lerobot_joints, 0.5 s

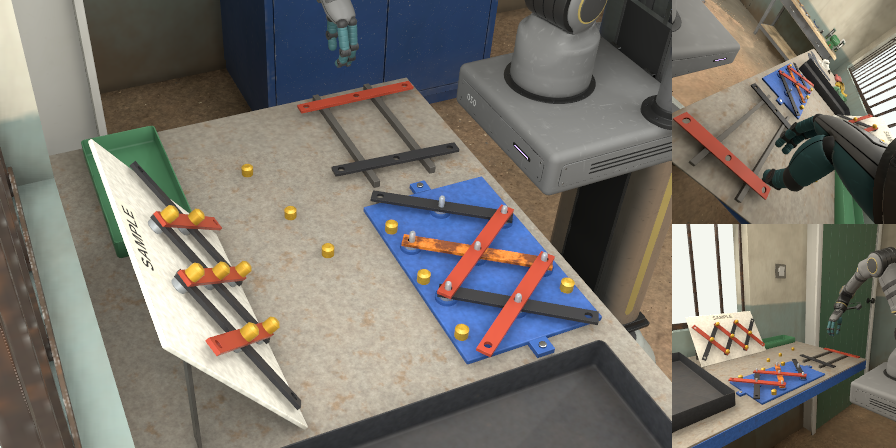R joints -14 22 -47 103 -134 -85 45, 411 -73 108, 3 -4 -100, 4 100 -4, 33, tips 13 17 105, 20 62 106, 6 62 105. Torso joints 477. Base. Camera 907 1035 830, -31 -68 -66, -92 40 2
{"j1.pos": -14.0, "j2.pos": 21.9, "j3.pos": -47.0, "j4.pos": 102.7, "j5.pos": -134.0, "j6.pos": -85.1, "j7.pos": 44.5, "grip.pos": 40, "thumb_x.pos": 13.1, "thumb_y.pos": 16.6, "thumb_z.pos": 104.7, "index_x.pos": 20.4, "index_y.pos": 61.9, "index_z.pos": 105.9, "middle_x.pos": 5.8, "middle_y.pos": 61.8, "middle_z.pos": 105.3, "t1.pos": 477.0, "forward.pos": 0.0, "left.pos": 0.0, "turn_left.pos": 0.0}

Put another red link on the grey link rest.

{"j1.pos": -19.5, "j2.pos": 14.9, "j3.pos": -38.8, "j4.pos": 110.1, "j5.pos": -132.5, "j6.pos": -54.7, "j7.pos": 54.1, "grip.pos": 41, "thumb_x.pos": 13.1, "thumb_y.pos": 15.9, "thumb_z.pos": 104.7, "index_x.pos": 20.3, "index_y.pos": 62.0, "index_z.pos": 105.9, "middle_x.pos": 5.8, "middle_y.pos": 61.8, "middle_z.pos": 105.3, "t1.pos": 476.8, "forward.pos": 0.0, "left.pos": 0.1, "turn_left.pos": 0.0}
